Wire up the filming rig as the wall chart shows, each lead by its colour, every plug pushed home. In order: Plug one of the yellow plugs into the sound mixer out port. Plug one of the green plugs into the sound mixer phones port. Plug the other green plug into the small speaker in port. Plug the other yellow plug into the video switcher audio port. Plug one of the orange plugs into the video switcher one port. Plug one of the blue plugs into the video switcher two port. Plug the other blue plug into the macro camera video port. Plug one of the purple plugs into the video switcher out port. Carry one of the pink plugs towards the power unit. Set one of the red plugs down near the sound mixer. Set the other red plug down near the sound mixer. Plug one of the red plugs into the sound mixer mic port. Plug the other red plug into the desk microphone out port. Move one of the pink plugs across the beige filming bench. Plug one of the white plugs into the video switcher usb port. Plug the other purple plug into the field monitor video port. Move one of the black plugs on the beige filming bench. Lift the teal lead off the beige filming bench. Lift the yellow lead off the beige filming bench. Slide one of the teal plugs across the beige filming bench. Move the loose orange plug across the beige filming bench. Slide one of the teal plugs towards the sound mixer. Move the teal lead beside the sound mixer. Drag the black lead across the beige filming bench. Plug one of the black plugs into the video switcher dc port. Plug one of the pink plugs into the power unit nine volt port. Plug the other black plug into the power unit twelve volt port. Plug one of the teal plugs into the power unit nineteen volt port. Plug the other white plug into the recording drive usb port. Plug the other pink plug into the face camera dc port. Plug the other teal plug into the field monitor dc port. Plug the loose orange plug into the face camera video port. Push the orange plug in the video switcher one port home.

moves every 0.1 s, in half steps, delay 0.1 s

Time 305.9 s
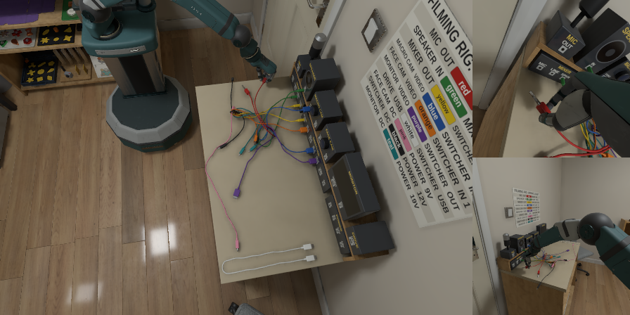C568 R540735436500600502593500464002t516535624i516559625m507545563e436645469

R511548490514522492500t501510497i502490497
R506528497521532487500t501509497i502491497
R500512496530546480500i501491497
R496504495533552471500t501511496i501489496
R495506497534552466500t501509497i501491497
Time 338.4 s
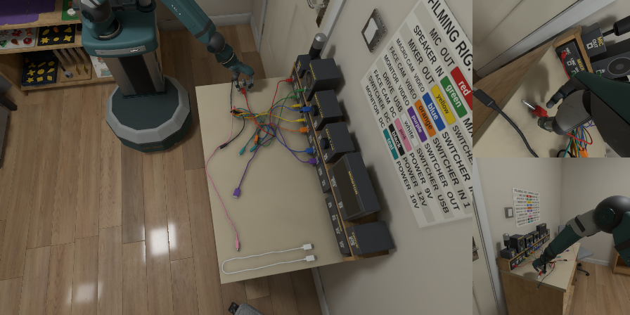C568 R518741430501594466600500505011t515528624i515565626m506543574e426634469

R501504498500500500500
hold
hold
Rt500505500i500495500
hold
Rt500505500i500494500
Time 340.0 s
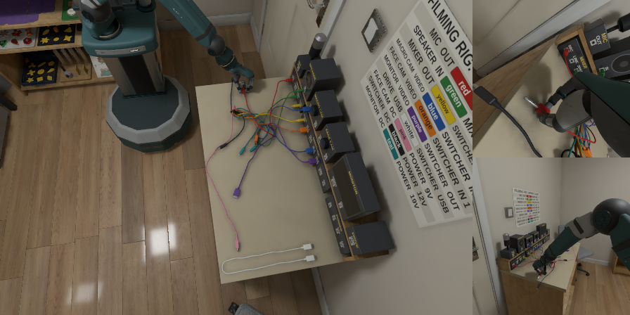C568 R519743429501594466600500504001t515535624i520558625m506544569e427635468

R499482502i498480491m500500497
R500464504t505518493m500500497
R500456504
R498460503t508518493m500501498
R499474502
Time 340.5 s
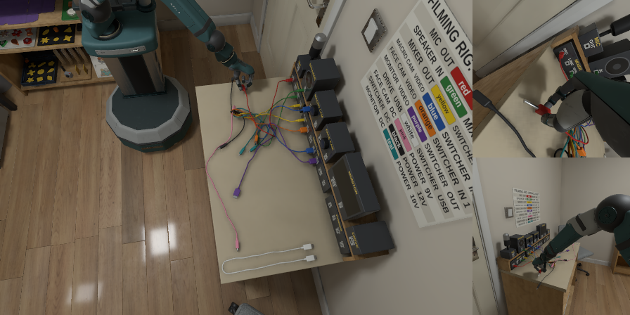C568 R518737430502594466600500504000t512536623i519558625m506544565e424633470

hold
hold
hold
R500500500
R505488499505506499500
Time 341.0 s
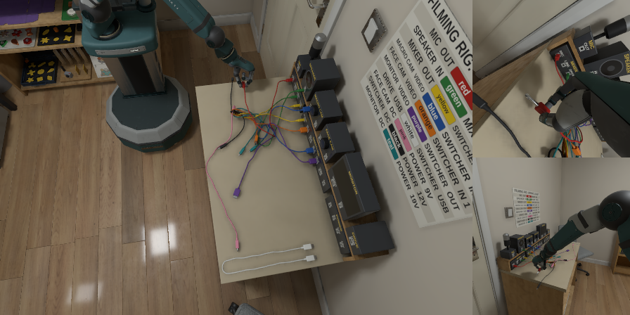C568 R518734430501594466600500504001t516535624i518558625m506545564e423631470

R514464499516518496500
R526458499530536492500
R538470499546556490500
R542506499551564488500
R541548501546558490500
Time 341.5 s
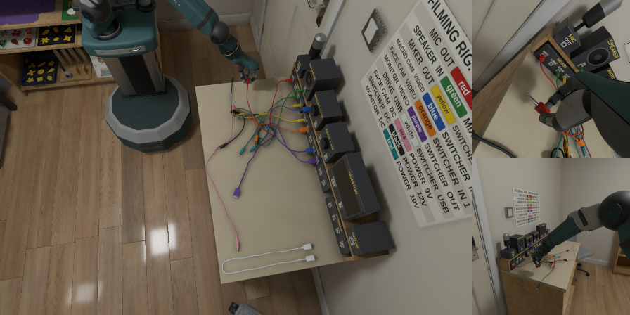C568 R523727431500599486598497479001t516535624i518558625m506545564e423632470

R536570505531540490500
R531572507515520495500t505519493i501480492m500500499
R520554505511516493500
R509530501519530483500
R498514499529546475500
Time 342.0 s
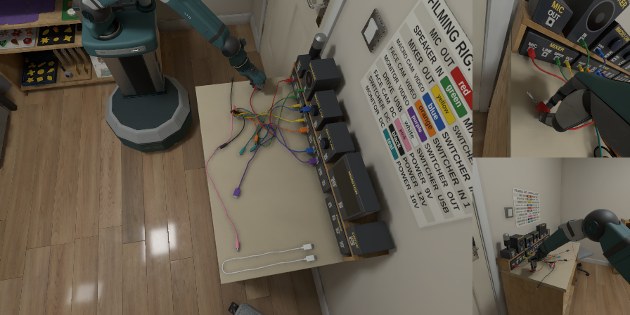C568 R532742433506599511586500448001t518535624i516558625m506545563e433643466

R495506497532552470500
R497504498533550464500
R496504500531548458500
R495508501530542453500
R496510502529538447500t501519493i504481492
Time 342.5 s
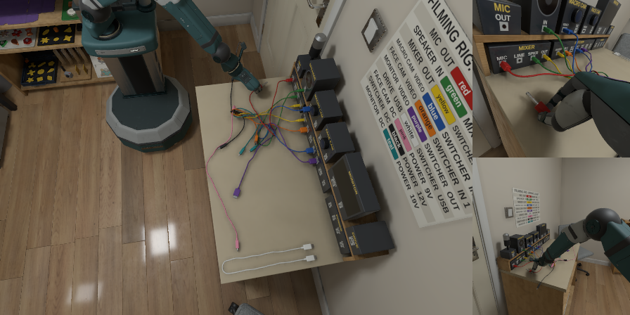C568 R533743433542586528556499417001t519535624i516558625m506545563e432641466

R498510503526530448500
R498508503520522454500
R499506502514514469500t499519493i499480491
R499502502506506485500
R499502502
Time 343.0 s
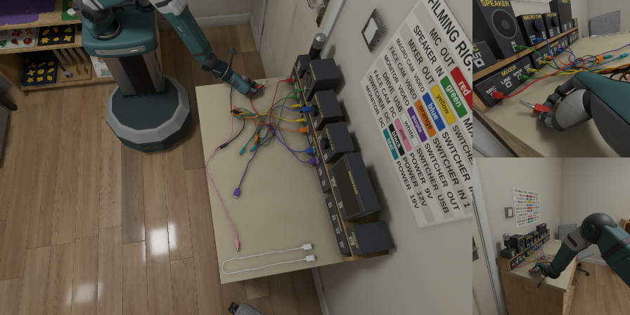C568 R534744434578556528534500406001t518535624i519558626m506545563e435645465

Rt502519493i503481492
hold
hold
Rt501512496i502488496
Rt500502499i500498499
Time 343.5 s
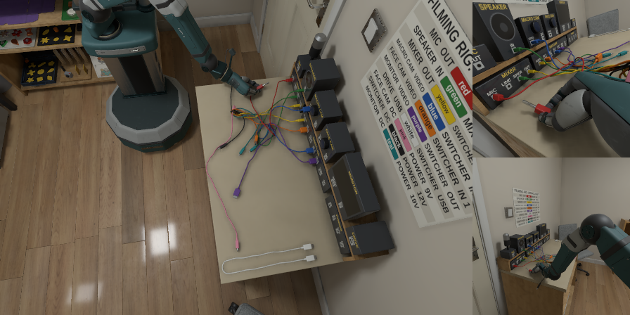C568 R534744434579555528533500406001t517535624i516558625m506545563e435646465

Rt500498500i500502500
Rt500498500
hold
hold
hold
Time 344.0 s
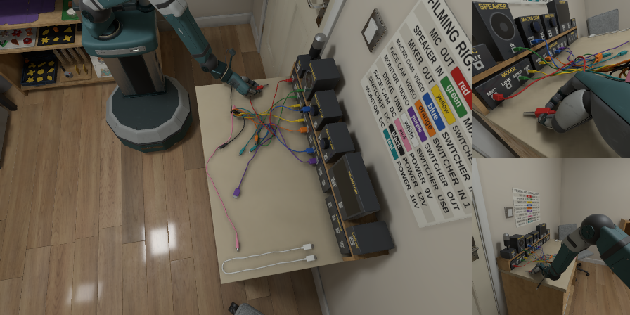C568 R534744434579555528533500406005t517533624i516561625m506545563e435646465

hold
R503500490
R507500481500502500500
R508500475500504500500
R507498476
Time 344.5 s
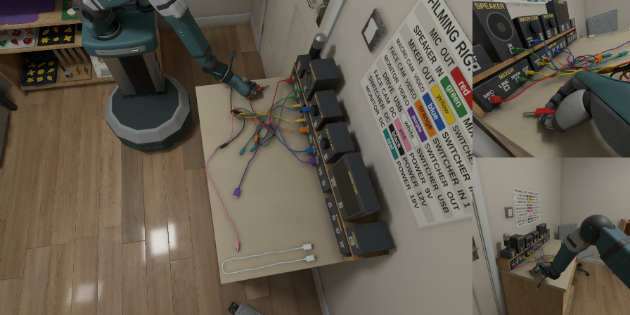C568 R535744432579555527533500405005t517532624i516561625m506545563e435647464

R504500486i499499499
R501500494
Rt501500500
hold
Rt498503499i500498499m500499511
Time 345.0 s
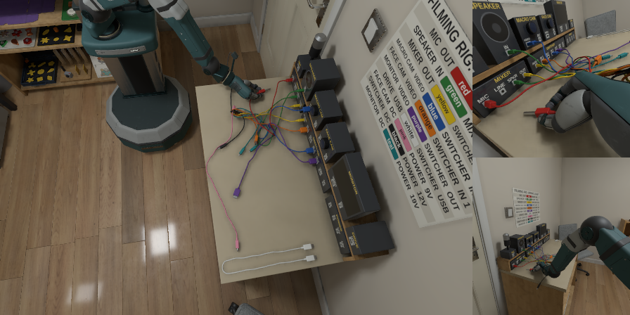C568 R536744429579555526532500405005t518532624i516560625m506545563e435648463

Rt499512497i502489497m500499509
Rt500520493i503481493m500500504
Rt502522491i504479491m500500497
Rt502522491i504479491
Rm500500497
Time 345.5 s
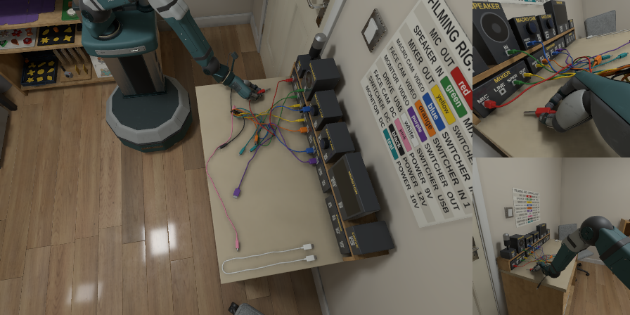C568 R536744429579555526531500405000t516536623i517558625m507544569e435648463

Rm500500497
Ri500478491m500500497
R498496499
R494478499i500478490m500501498
R492456498t503523492i502477490
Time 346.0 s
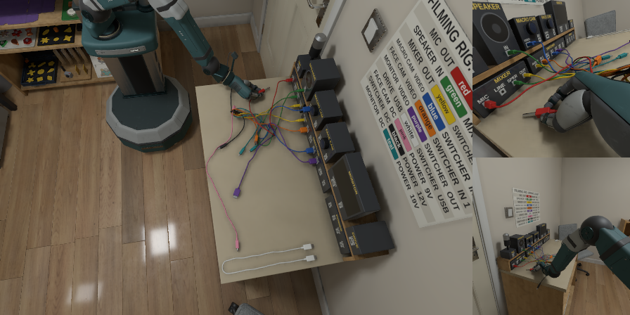C568 R536744429579555526531500405000t515536623i518558625m507543565e435647463

R492440498500500500500
R492438498
R496440500500500500500
R496446500t504524490i503476489m500501499
R497468501
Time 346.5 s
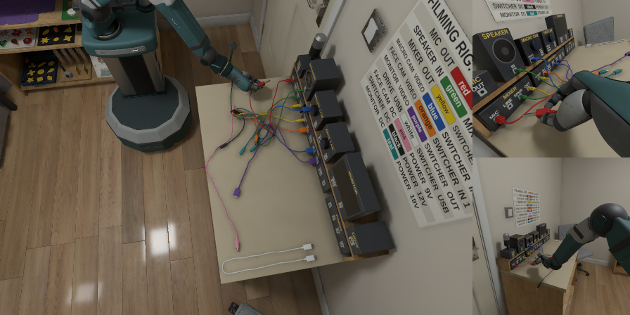C568 R534729428580555526531500405001t513536624i517558625m507544563e428638465

R500488500
hold
hold
R514494504515504502500
R529490510531510507500
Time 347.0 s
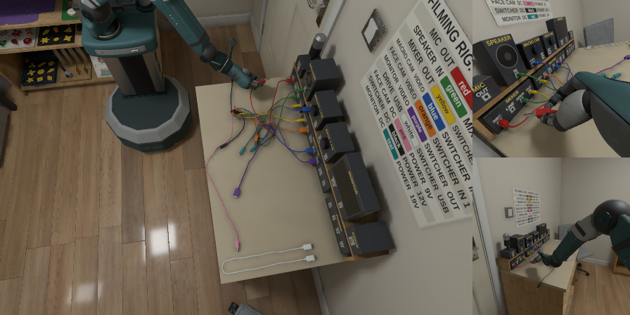C568 R534726428580555526531501405001t513536624i517558625m507545563e426636466

R540486514542516511500
R545484515547520514500
R549482515548522517500
R550482518545524517500
R550482518545526517500
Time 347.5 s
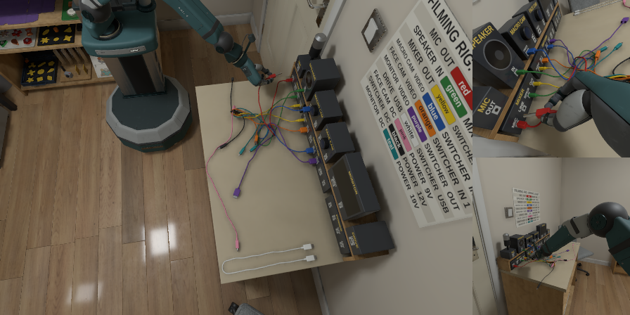C568 R546722433579551534513541409001t513536624i517558625m507545563e429638468

R549480519543528518500
R539484516534526517500
R530488513524520514500
R517494507514510508500
hold
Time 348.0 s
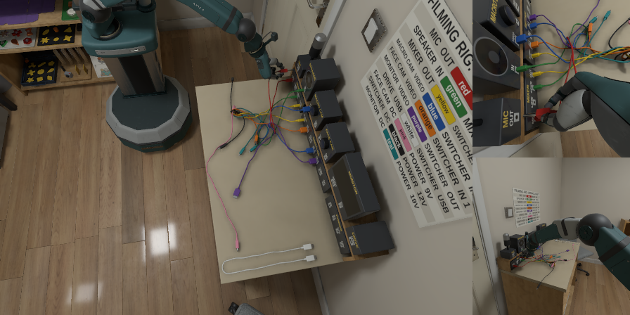C568 R556718437579552533487566426001t513536624i517558625m507545563e436645469

R500498500500500500500
hold
hold
R506498501502500501500
R511496502502500504500
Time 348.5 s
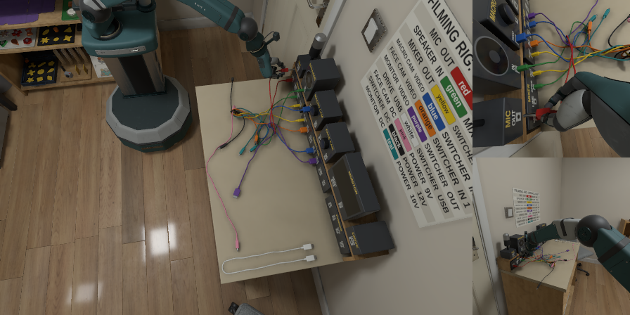C568 R557718437578553533486567427001t513536624i517558625m507545563e437646469

R512498503
R511498502
R511498502
R509500501
R506500501
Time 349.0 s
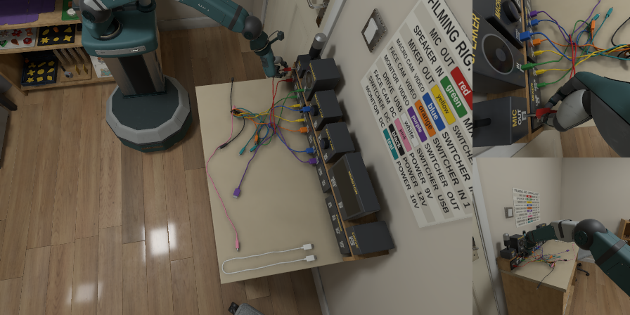C568 R560718438578553534485567427001t513536624i517558625m507545563e439649469

hold
R500498500
hold
Rt505527488i504473487
R506498501t505529487i504471486
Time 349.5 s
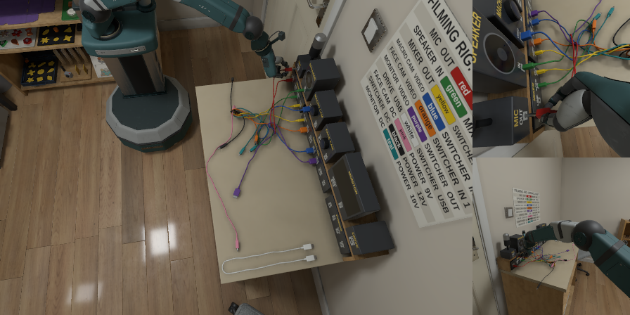C568 R560718438578553534485567427001t513536624i517558625m507545563e440650469

R512498503
R516500505500498500500i505471485
R518500506t506530486i505470485
R519498507
R524498507
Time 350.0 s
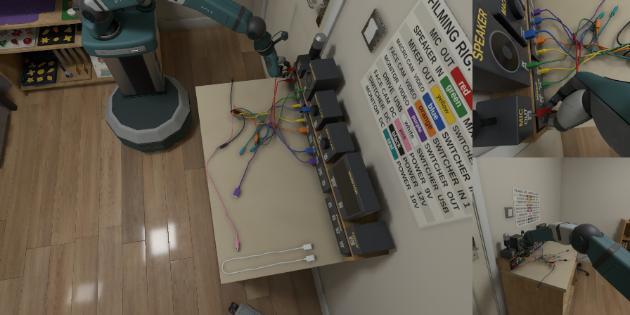C568 R563718438577554534486567427000t511537624i516558625m507545563e442653469

R524498507499498497500
R524498507
R524498510
R526498511500498500500
R518498508
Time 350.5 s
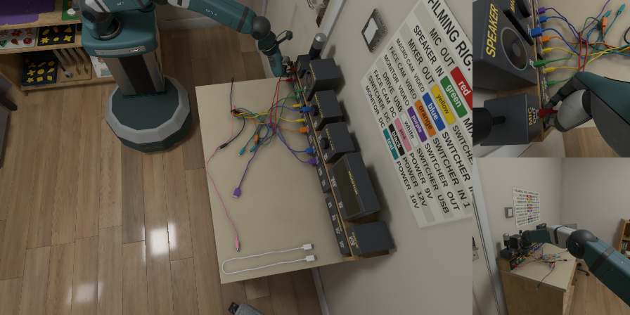C568 R567718439577553535486567427000t509538623i516559626m507545563e444659469

R512498507
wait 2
R509500505t509524490i505472487m500499501
R505500503t508511496i503485494m500498504
R503498502t506495501i500501499m500500506
R502498501500500500500t506490502i499506500m500499506
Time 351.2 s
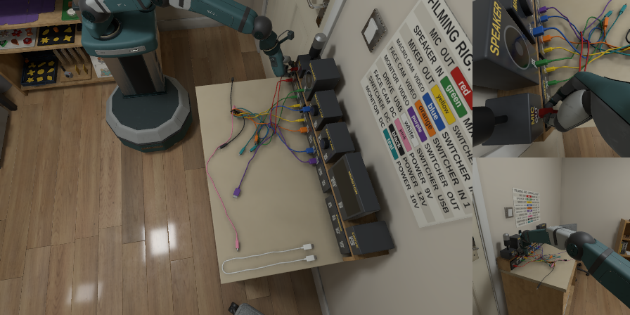C568 R568718439577554535486567427000t510538623i517560626m507544565e445660469

R494492499t506489502i498506500
R483486497500502500500i499505500m500500502
R474476494t500497500i499502500m500500502
R466474494500502500500t499500500m500500502
R458472496i500498500m499500502
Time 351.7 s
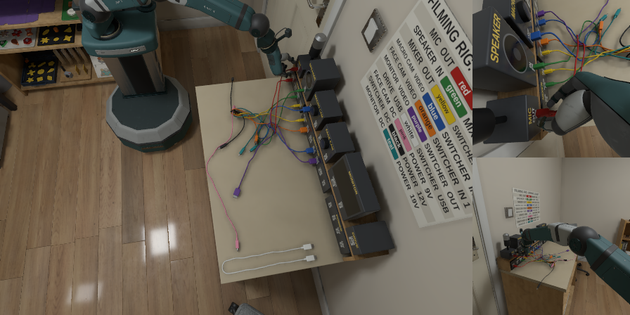C568 R564714438577554534486567427013t516527625i515567626m507544571e443656469

R451470497500502500500m499500502
R451470497m500500502
R455474497501502503500m500500502
R473484498
hold
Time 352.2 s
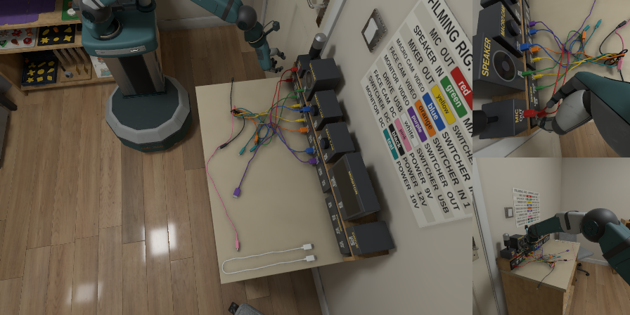C568 R553707437578554533484567427012t515528625i515566626m506543574e433642470

R501502503500500500500
hold
hold
R487498495488486500500t500502500i500498500
R474498489473468498500t501506499i501494499m500500499
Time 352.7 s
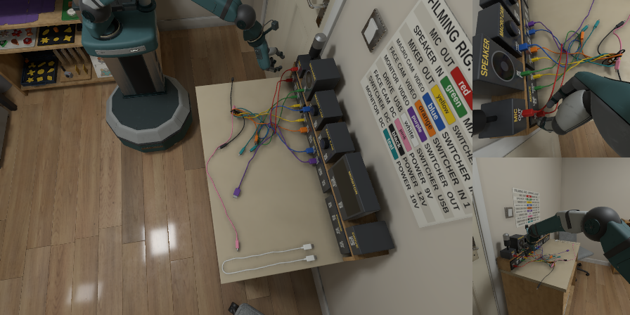C568 R552707437577554533485567427012t515528625i515566626m506543574e433640471

R458496485457450498500t500502500i500498500m500500501
R447498483444440500500
R444498481436436502500m500500501
R443496483433436503500
R444496486431438506500
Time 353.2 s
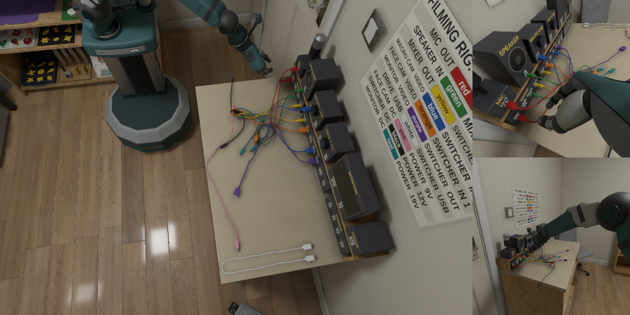C568 R540707433559571538527527408008t515530625i515563626m506543574e424632470

R444498488429440507500
R444500488427442510500
R444502486426446515500
R446510478430448524500
R451518469432448532500
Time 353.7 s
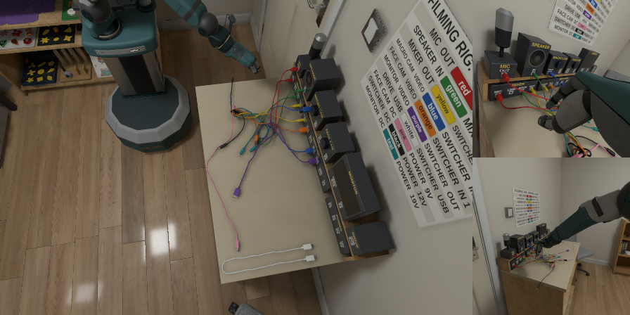C568 R524708428538592509571477433008t515530625i515564626m506543574e413624472

R454526459435448541500
R454532452437448544500
R452534451441446545500
R452534451446448545500
R462528462458458536500
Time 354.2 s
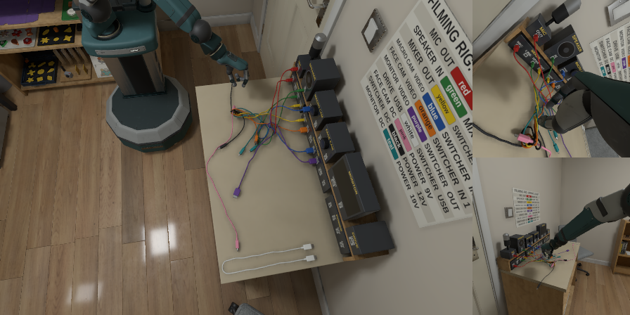C568 R511716416509593465598485487008t515530625i515564626m506543574e411623470

R473520470471470525500
R484508484486484513500
hold
hold
R501500498500500500500
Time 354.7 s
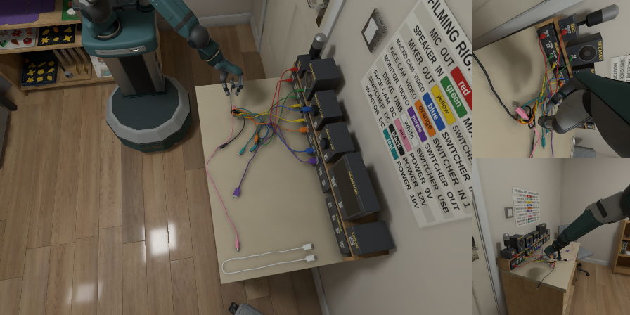C568 R506719410503587450600500507008t515530625i515564626m506543574e411624468

hold
R501502498502502501500
R506516494515510506500
R514532487527520513500
R521548480537528519500
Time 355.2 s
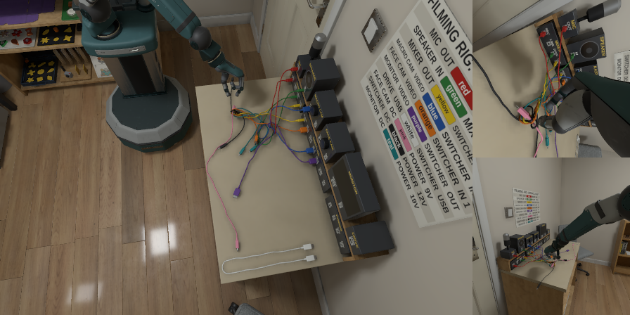C568 R507721409498590456600503502008t515530625i515564626m506543574e413625467

R520556477538532522500
R511556481528526516500
R501550487514514508500
R493536491505506503500
R494526494
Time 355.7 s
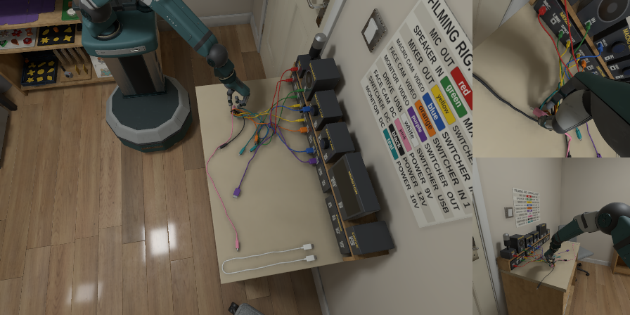C568 R509735406479596480597519484008t515530625i515564626m506543574e424638458

R498514496
hold
hold
hold
Rt500506500i501494500
hold
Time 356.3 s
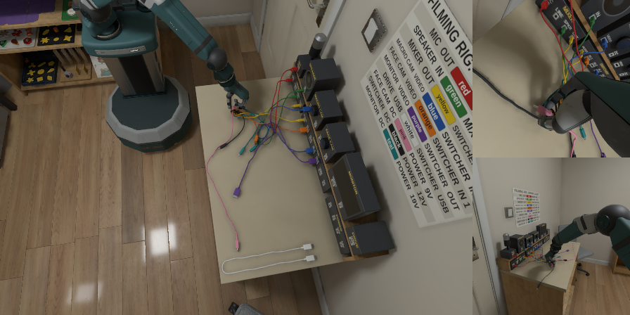C568 R508738405478596480597519484008t515530625i515563626m506543574e425639457

Rt500506500i501493500
Rt500506500i501493500
Rt500506498i501493498m500500499
Rt501516495i502483494m500500497
Rt502525490i504475489
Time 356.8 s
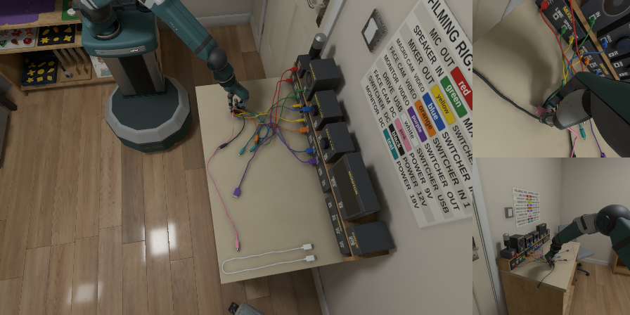C568 R508737405478596480597519484000t515535625i516557626m506543574e425639457

Rt503527490i505475489m500500497
Rm500500497
Rm500500497
Rm500500497
hold
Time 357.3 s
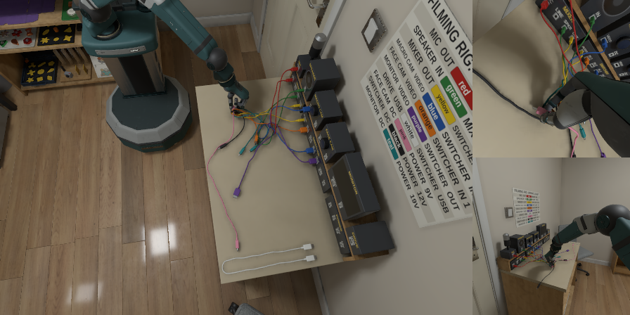C568 R508737405478596480597519484000t514536625i516556626m506543569e425639457

Ri505475489m500500497
hold
Rm500500497
hold
Rm500501498
hold
R498498503500494507500
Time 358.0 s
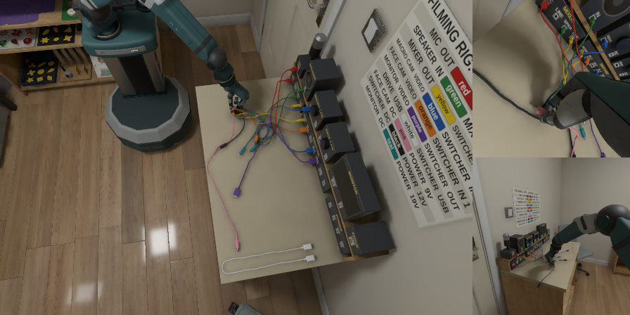C568 R508737405478596480597519484000t514536625i516556626m506544564e425639457

R495494509502482520500
R493492512506470534500
R492490514508460542500
R491490516511454544500
R488488516514454543500
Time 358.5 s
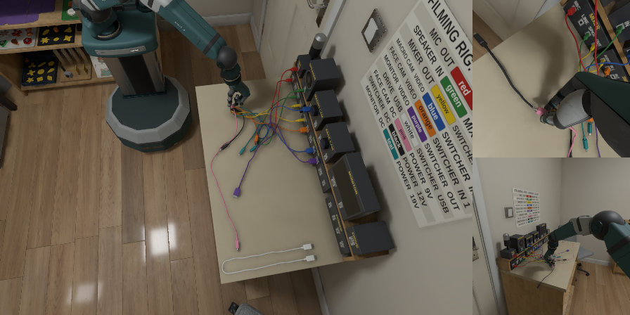C568 R506736408461589477590542508000t513536625i516556626m506545564e429644456

R484488516517454542500
R479490516521452540500
R473492514521454535500
R465492512521458528500
R460492509519466523500
